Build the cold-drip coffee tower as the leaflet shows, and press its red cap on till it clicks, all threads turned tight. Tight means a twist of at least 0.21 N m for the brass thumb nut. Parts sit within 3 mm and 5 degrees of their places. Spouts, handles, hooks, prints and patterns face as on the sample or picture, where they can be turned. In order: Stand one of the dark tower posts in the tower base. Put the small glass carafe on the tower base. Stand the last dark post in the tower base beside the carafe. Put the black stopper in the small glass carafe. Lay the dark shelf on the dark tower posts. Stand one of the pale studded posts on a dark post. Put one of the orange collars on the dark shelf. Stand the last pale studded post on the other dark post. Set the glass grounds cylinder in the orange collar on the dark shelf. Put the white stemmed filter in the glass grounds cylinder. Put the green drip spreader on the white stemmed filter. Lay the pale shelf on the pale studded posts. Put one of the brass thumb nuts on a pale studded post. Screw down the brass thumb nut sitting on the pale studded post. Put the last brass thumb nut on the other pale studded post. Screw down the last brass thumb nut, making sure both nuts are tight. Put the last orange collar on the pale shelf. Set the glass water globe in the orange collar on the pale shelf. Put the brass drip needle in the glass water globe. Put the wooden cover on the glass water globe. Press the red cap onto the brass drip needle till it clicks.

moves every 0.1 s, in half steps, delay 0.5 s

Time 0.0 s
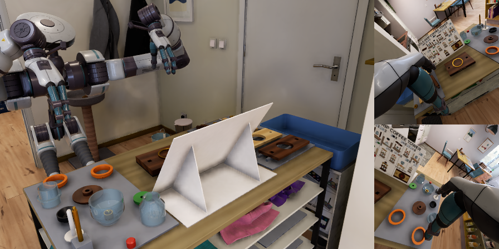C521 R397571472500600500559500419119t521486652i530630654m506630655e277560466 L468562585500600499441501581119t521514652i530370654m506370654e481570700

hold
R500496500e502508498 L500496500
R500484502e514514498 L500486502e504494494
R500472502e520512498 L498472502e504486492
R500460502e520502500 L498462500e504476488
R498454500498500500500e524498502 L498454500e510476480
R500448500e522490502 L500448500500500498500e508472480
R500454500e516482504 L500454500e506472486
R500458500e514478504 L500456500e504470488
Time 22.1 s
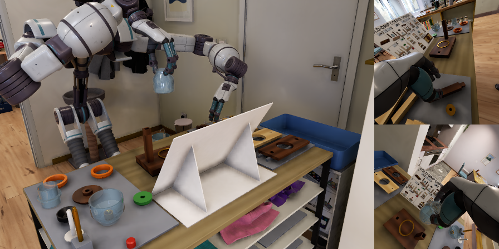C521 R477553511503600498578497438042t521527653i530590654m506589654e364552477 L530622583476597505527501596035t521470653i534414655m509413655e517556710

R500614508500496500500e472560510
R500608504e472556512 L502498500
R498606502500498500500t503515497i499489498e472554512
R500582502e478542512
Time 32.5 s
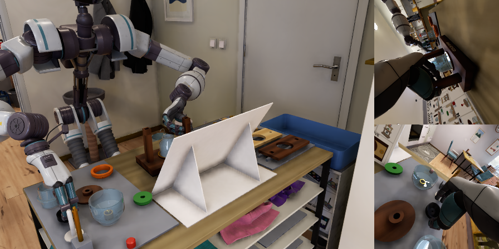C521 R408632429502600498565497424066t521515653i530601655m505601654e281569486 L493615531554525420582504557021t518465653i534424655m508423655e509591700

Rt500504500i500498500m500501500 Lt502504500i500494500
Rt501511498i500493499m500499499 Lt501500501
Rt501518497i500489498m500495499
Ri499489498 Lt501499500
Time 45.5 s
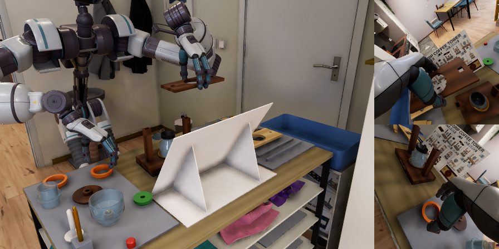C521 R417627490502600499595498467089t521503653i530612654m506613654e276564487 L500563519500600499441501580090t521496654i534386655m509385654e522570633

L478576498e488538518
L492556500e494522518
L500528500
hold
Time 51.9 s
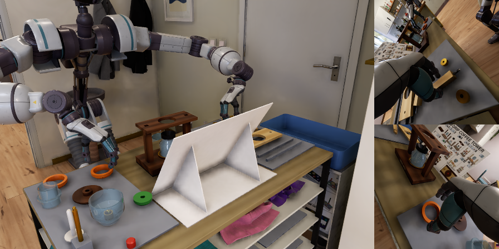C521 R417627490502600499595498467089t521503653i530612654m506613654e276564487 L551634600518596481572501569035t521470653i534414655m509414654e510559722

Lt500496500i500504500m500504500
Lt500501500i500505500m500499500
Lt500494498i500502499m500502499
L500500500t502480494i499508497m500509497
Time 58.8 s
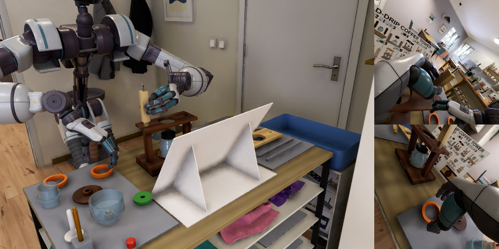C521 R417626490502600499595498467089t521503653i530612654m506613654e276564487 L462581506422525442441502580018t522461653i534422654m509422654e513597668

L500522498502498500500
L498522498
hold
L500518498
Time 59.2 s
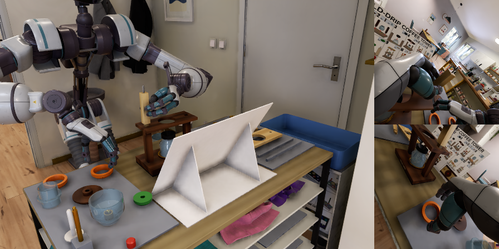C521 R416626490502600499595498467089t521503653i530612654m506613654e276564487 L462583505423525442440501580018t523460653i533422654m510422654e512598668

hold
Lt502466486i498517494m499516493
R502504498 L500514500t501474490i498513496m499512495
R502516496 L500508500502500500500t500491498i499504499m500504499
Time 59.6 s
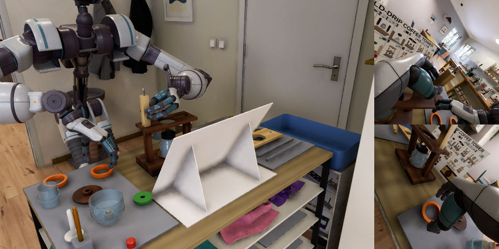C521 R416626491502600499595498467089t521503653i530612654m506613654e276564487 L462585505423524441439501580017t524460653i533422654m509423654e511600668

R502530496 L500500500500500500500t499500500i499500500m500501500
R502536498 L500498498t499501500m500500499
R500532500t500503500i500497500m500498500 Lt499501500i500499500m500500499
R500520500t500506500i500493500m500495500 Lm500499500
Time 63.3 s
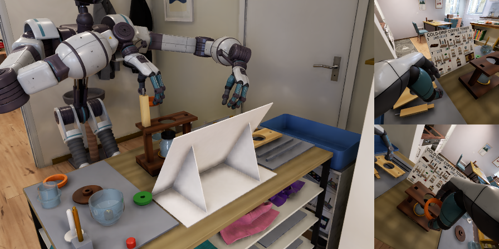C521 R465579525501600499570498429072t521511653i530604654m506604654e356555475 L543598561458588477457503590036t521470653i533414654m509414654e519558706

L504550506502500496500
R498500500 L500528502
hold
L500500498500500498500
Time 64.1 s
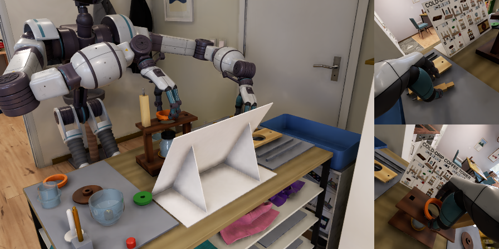C521 R478589516501600498565498424072t521511653i530604654m506603654e363559478 L556624570476596490462500592036t521470653i533414654m509414654e518562706

R500508500502500498500
R500508498
R500508498502500498500
R500508500502500500500
R500508502
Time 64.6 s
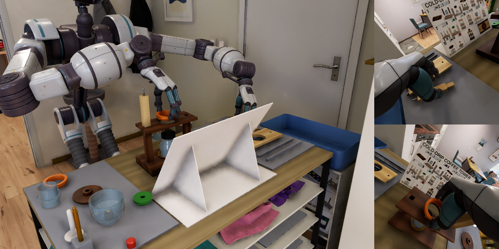C521 R478589516502600498565498424072t521511653i530604654m506603654e363559478 L556624570477597490462501592036t521470653i533414654m509414654e518561706

R500506500
R500508500
R500508500
R500506500
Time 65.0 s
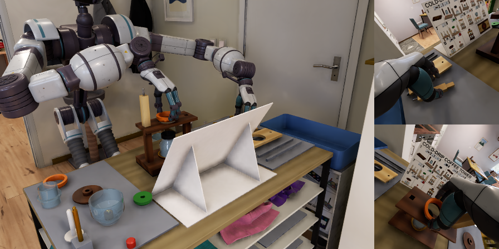C521 R478591516503600499565498424072t521511653i530604654m506603654e362560477 L556624570477597490462501592036t521470653i533414654m509414654e518561706

hold
hold
hold
R500500500500498500500t501509500i500493500m500498500 L498514502
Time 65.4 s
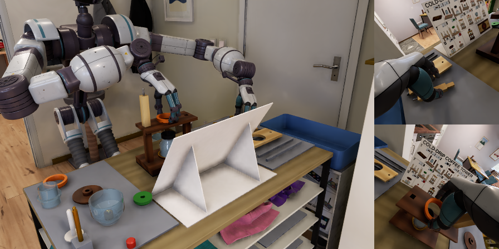C521 R478593516502600500565499424072t521511653i530604654m506603654e362561478 L556624570477597490462501592036t521470653i533414654m509414654e518561706

R500500500500496500500t499500500i500499500m500499500 L498528504
R500500500500496500500t500499500i500501500m500501500 L498540504
R500496500 L500542502
R500494500t501500500i500501500m500502500 L500538500
R500490500t500499500i500501500m500502500 L500528500t500499500i500501500m500501500
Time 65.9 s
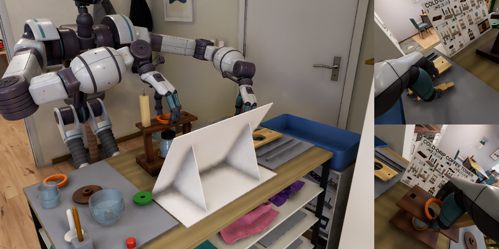C521 R478594516502600500565499424072t521511654i530604654m506603654e361562478 L556624570477597489462501592036t521470653i533414654m509414654e518562706

Rt500495500i500505500m500505500 L502516498t500496500i500504500m500504500
Rt500494500i500507500m500507500 L502508496t500496500
Ri500505500 Lt500496500i500504500m500504500
Lt500496500i500504500m500504500
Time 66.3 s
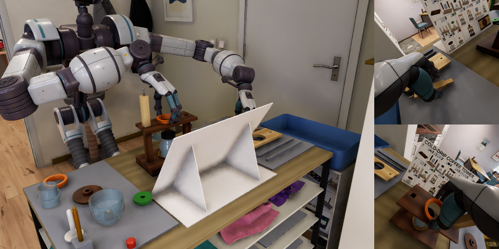C521 R478593516502600500566499425076t521509653i530606654m506604654e361562478 L556631570476597490462501592036t521470653i533414654m509414654e518564706

Li500504500
Lt500497500i500504500m500504500
Lt499500500i500504500m500504500
Li500499500m500499500
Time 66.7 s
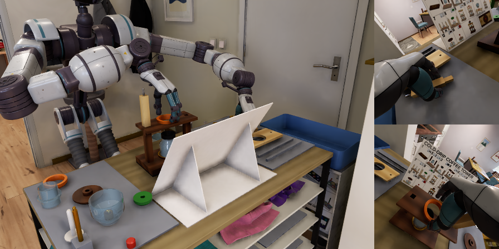C521 R478592516502600500566498425085t521505654i530611654m506610654e361561477 L556635570477597489462501592029t522467653i533417654m509417654e517565705

R500496500 L500500500t501486496i499505498m500504498
R500480500 L500486500t503472491i498511496m499510495
R496462504t500501500i500498500m500498500 L500468500t504465486i498517494m499516493
R470456520500498500500t500504500i500494500m500495500e492474494 L498442500498502496500t504467487e502474508
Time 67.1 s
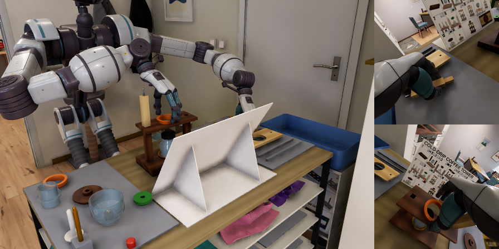C521 R478592516502600500566499425089t521503654i530612654m506612654e361561477 L556635570477597489462501592022t522464653i534422655m509421654e518566704

R442462540500494500500t500508500e476478490 L494426500498506492500i498518494m499516493e502468512
R422472554500490500500t500510500i500494500m500495500e462488488 L488418496496510484500e500468518
R412486560500486500500t500503500i500494500m500495500e456498490 L482426492492516476500
R408496560500484502500t500503500m500495500e450500490 L478434490490520470500
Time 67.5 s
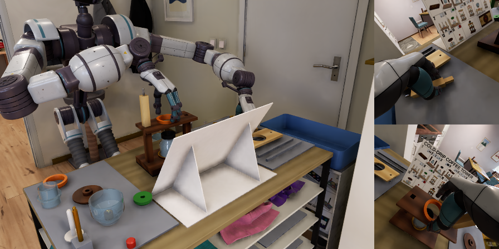C521 R478589516502600500566499425089t521503654i530612654m506612654e362559477 L556633570477597490462501592018t521461652i533422654m509422654e518565705

R408502554500482502500t500502500m500499500e442502490 L476442488490520468500
R414508524500482502500t501515499i500491500m500496500 L472448486492520470500
R420514490500482502500t500501500i500500501m500499500 L468450486492520470500
R430518450502482502500i500502500 L464454482490520470500
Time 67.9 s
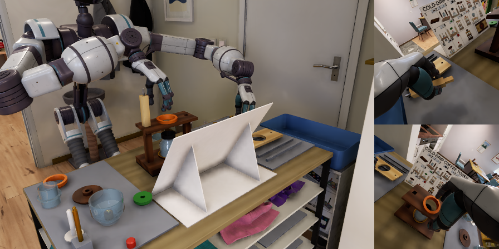C521 R468583523503600500569498428076t521510654i530606654m506607654e357556476 L555621569482598489466505594018t521460652i534423654m508422654e518560707

R438522426502482502500e352498500 L462456480490520470500
R446520428502484500500e368492510 L460458478490520470500
R456516444500488500500e394494512 L458462478490520470500
R460514456500490500500e414494516 L458466480492520470500
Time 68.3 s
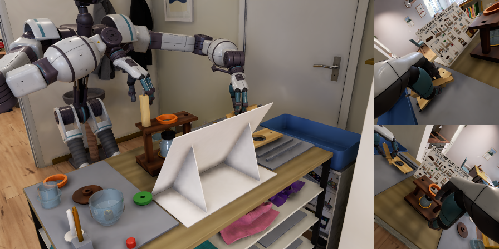C521 R447583533503600499579497438060t522519653i530598655m506602654e338557473 L551606566505598482484518597018t521460652i534423654m508422654e516554712

R458516458500492500500e412494518 L456470478492520470500
R442520448500488500500e384486526 L454470476490520472500
R424524438500484500500e364476540 L452472474490520470500
R420526430500482500500 L450474474490520470500
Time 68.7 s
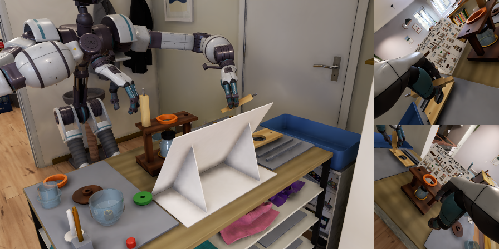C521 R435587519503600500586498448068t521514654i530602655m506602654e311557474 L543597562524593473503527596018t521460652i534423654m508422654e516552714

R428524428500482498500 L450476474492520470500
R440526418500482498500 L452480474492520470500
R450526408500482500500 L452482474490520470500
R456528404500482500500 L452484474490520470500
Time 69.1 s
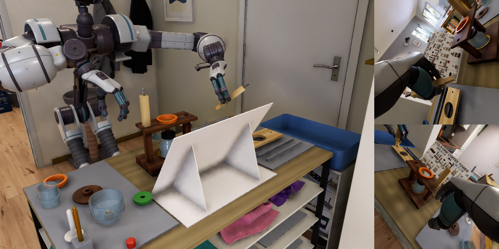C521 R424591509502600500590498456068t521514654i530602655m506602654e289554480 L535590557539584463523530593018t521460652i534423654m508422654e516552714

R456528404500482500500 L452484474490520470500
R454528404498482500500 L452484472490520470500
R452530404498482500500 L452484472490520470500
R454530404500482500500 L450486472492520470500
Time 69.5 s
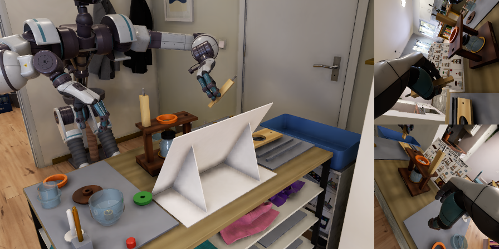C521 R410596493503600500595497468068t521514654i530602655m506602654e267549489 L525584551551571451543528586018t522460652i534423654m508422654e516555712

R456532404500484500500 L452488472492520470500
R458536408498486500500e496498502 L450490472490520470500
R460538418498490500500 L450492472490520470500
R470536442 L444498468490518472500
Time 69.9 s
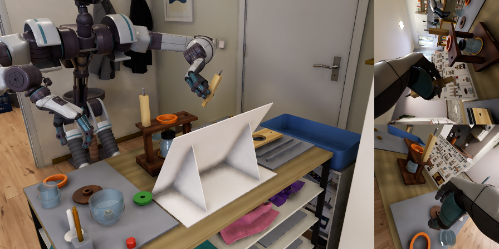C521 R400602473503600500598497482068t521514654i530602655m506602654e260546494 L515580544557555439560523577018t522460652i534423654m508422654e517558709

R484534466 L442506466492516474500e508530460
R494522486 L454524474496512484500
L476532486498506492500
L492524496
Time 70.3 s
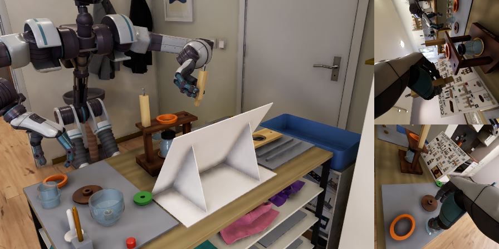C521 R392608455503600500600497492068t521514654i530602655m506602654e259546495 L506577539558540429573513567018t522460652i534423654m508422654e518562705

hold
hold
hold
hold
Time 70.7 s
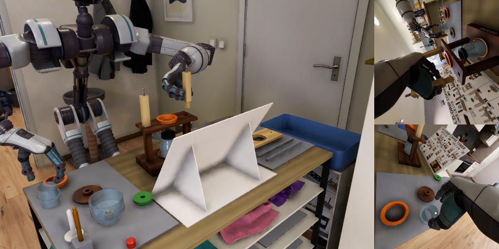C521 R388615446503600500600497494068t521514654i530602655m506602654e259548494 L494579532556525421581503558018t522460652i534423654m508422654e519569698

L500504500
L502506500
L502506500
L500506500
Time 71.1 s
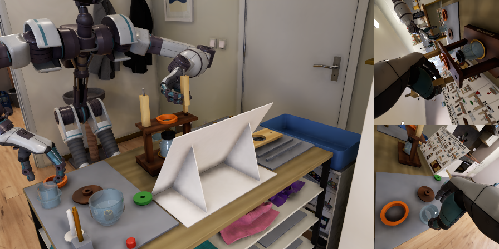C521 R388615447503600500600497494068t521514654i530602655m506602654e259548494 L493581531556525421582502558018t522460652i534423654m508422654e519570698

L500508500
L500508500
L500508500
L498510500500502500500
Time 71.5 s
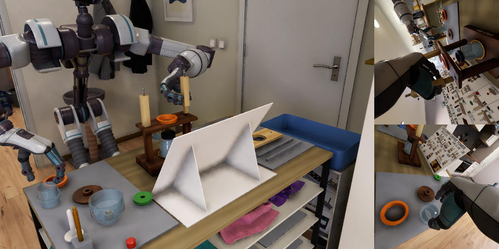C521 R388615447503600500600497494068t521514654i530602655m506602654e259548494 L494582531556525421582502558018t522460652i534423654m508422654e519571698

L500510500
L500512502
L500512502t505468487i497519493
L500510502
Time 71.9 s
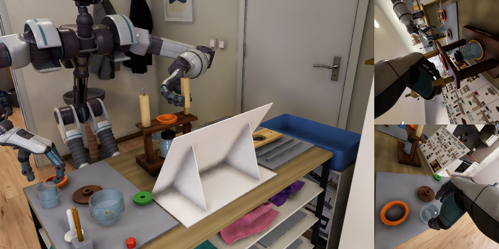C521 R388615447503600500600497494068t521514654i530602655m506602654e259548494 L494583531556525421582502558018t522460652i534423654m508422654e518571698

L500506500
L500504500
hold
hold
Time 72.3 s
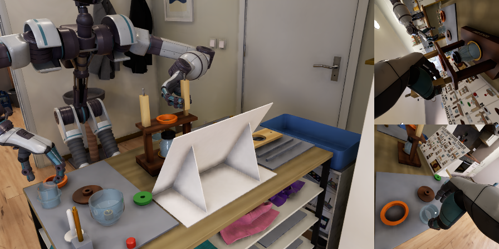C521 R388615447503600500600497494068t521514654i530602655m506602654e259548494 L494585531555525420582503557018t522460652i534423654m508422654e518572698

L500504500
L500510500
L500514500
L502516500
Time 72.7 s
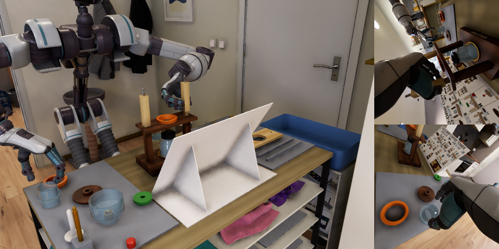C521 R388615447503600500600497494068t521514654i530602655m506602654e259548494 L494587531555525420582502557018t522460652i534423654m508422654e518573698

L502518498
L502522498
L502522500
L502522500
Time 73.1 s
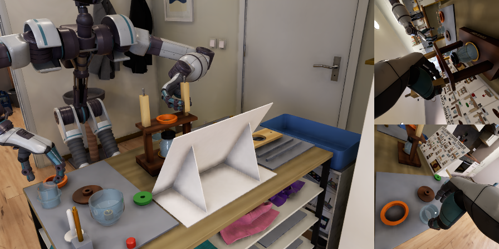C521 R388615447503600500600497494068t521514654i530602655m506602654e259548494 L494588531555525420582503557018t521460652i534423654m508422654e517574699

L502522498502500500500
L502522498
hold
hold
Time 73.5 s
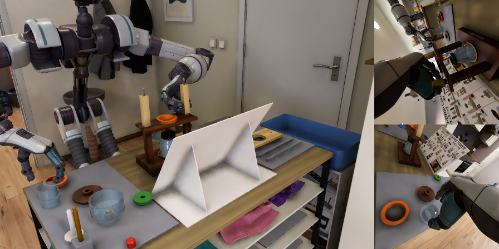C521 R388615447503600500600497494068t521514654i530602655m506602654e259548494 L493590531555524420582503557017t520460652i534423654m508422654e517575699

R502502498 Lt509467487m500516493
hold
R502504498 Lt507475491i498514495m500513495
R502514498500498500500 L502508500t502491498i499505499m499504499
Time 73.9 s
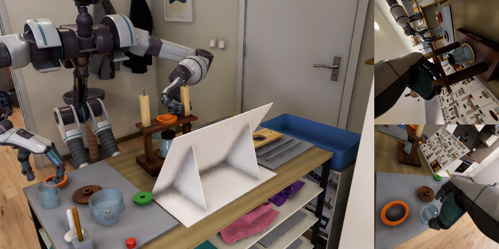C521 R388614447503600500600497494068t521514654i530602655m506602654e259548494 L493592531555524420582502557017t519460652i534423654m508422654e516576699

R502526498 L500502500500500500500t500501500i500499500m499500500
R502536498 L500500500m499499500
R502538500 Li500499500
R500532500 Lt501500500i500499500m500499500
R500526500t500502500i500498500m500498500 Lt500502500i500497500m500497500
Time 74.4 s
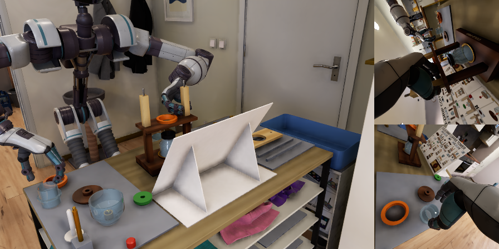C521 R388615447503600500600497494068t521514654i530602655m506602654e259548494 L493592531555524420582502557018t518461652i533423654m509422654e516576699

R500518500t500505500i500495500m500495500 Lt501507500i500493500m501493500
R500510500t500509500i500492500m500492500 Lt502508500i500494500m501493500
Rt500510500i500490500m500490500 Lt503505500m501497500
Rt500501500i500498500m500498500
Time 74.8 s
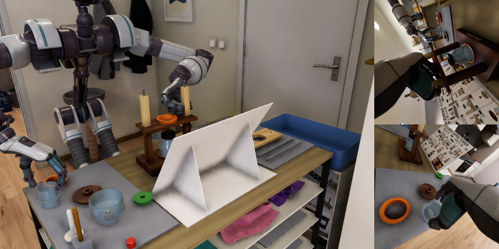C521 R388622446503600500600497495068t521514654i530602655m506602654e260549494 L493592531555524420582502557022t518463652i534421654m508420654e516577699

Rt500503499i500498500
Rt501510498i500495499m500500499
Rt501516497i500490498m500497499 Lt500500501
Rt501514498
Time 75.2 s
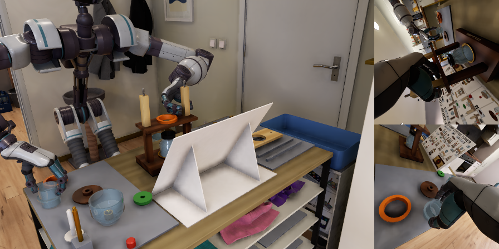C521 R388625446503600500600497495055t522520654i530596655m506596654e261551494 L493592531555524420582502557035t520470653i533415654m509413654e516576699

R500498500t501515498i499487498m500494499 L498498502
R500486500 L488492516
R502470502 L478484534t500502500i500498500m500498500
R510452514 L474480550500498502500t500505500i500494500m500494500
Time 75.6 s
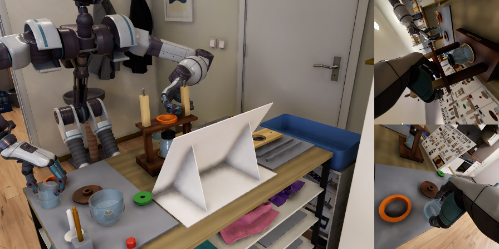C521 R388626446503600500600497495052t522522653i530595655m506594654e261551494 L493592531555524420582502557036t521471652i534414654m509414654e516576699

R520440532 L476482558500496506500t500508500i500491500m500491500
R534440554e504486496 L496496556502488512500t501510500i500490500m500490500
R546446570e510488492 L514510550504480520500t501511500i500489500m500490500
R552452578 L520516550504476526500t500512500i500489500m500489500
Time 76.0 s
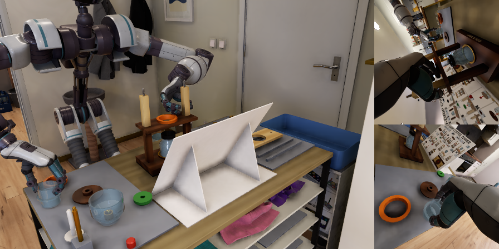C521 R388623446503600500600497495051t521522653i530594654m506593654e260550494 L491590534555524420582502557037t521471653i534414654m509414654e516575702

R552456582 L526514556504474528500t500512500i500489500m500489500
R554456582 L546502550504472528500t500511500i500489500m500489500
R552456584 L572492536506472528500t500511500i500489500m500489500
R554458584 L582486520506472528500t500511500i500490500m500489500
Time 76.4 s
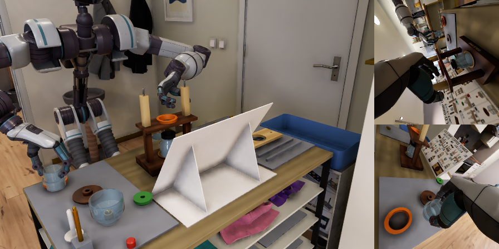C521 R394611456503600499600497495051t521522653i530594654m506592654e261547493 L490589546559530425577508564059t521482653i534402655m509402654e512572712

R556460582e544502474 L580482508504472528500t500509500i500492500m500491500
R556460582502500500500 L560478508504472528500m500495500
R554458582 L544474514504472528500
R554460584 L528476518506474528500
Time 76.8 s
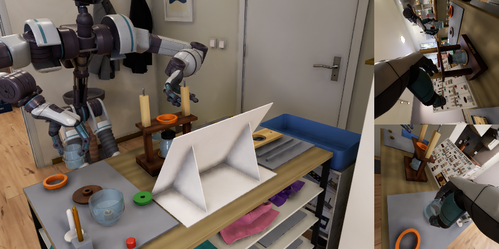C521 R405601474503600499600497494051t521522653i530594654m506592654e266548490 L500591557564545438560521577088t521496654i534387655m509388654e509566721

R554460584 L526478516506474528500
R558460580 L546484504504474528500
R562460578e590502466 L570492490504472528500
R568462576e598498466 L586498478506472528500
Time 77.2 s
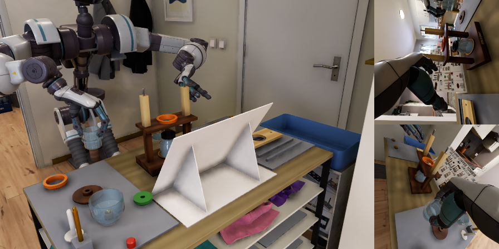C521 R417593491503600500600497494050t521522653i530594654m506592654e276550484 L513587560564561453538529588105t521505654i534379655m509379654e510561721

R570462572e608496470 L588502476506474528500
R574462568e614496474 L588506476504474528500
R578462560e620494480 L588508478504472526500
R586466546500500498500e622492488 L588514478504472526500
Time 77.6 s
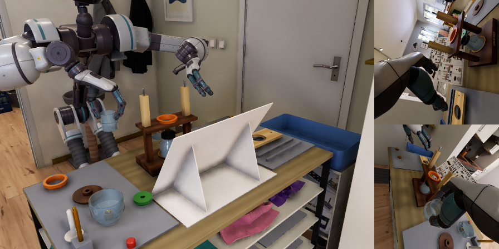C521 R429585509503600500600497494050t521522653i530594654m506592654e293551478 L522584562557575467514531594105t521505654i534379655m509379654e512563717

R594472526e614492494 L586522478504472526500
R598482494e598496500 L584532478504472526500
R596494468e578500504 L582540478504472526500
R590508454e564506506 L574550480504474528500
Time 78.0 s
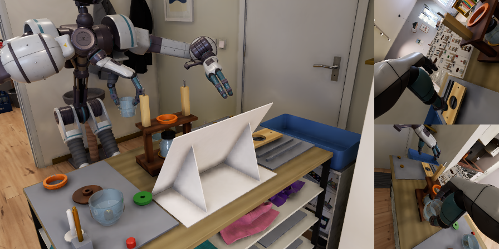C521 R445577523503600500600497494050t521522653i530594654m506592654e317550472 L541586558545587480489528596105t521505654i534379655m509379654e516570705

R580516452e552510506 L566556482504474526500
R554528464500502498500e532516506 L558570488504472526500
R530532480 L550578490504472526500
R510522492 L536590492504476522500
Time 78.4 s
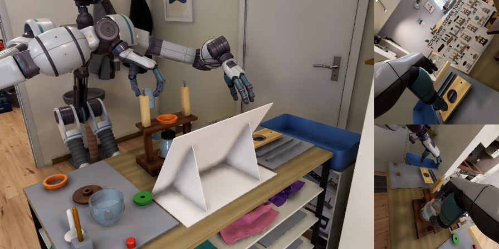C521 R465573524503600500600497494050t521522653i530594654m506592654e339549472 L557593553528595490465519592105t521505654i534379655m509379654e518577692

L524598494504482516500e492530474
L514584498502488508500e492524488
L508560500500494502500e492518498
L502532502500498500500
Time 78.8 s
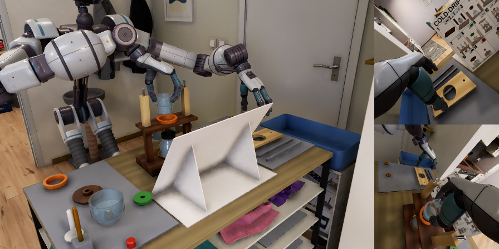C521 R477577517503600500600497493050t521522653i530594654m506592654e347552473 L569607551508600497446507584105t521505654i534379655m509379654e519582681

L498512502
hold
hold
R500502500
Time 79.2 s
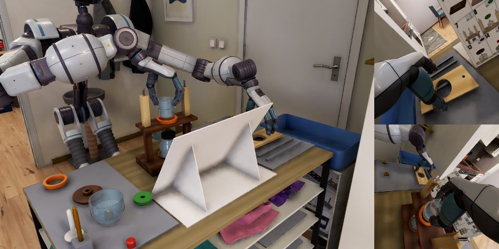C521 R478579516503600500600497493050t521522653i530594654m506592654e347553473 L572624549500600499438500578105t521505654i534379655m509379654e517588677

R500504500
R502506500
R502508498
R500508498
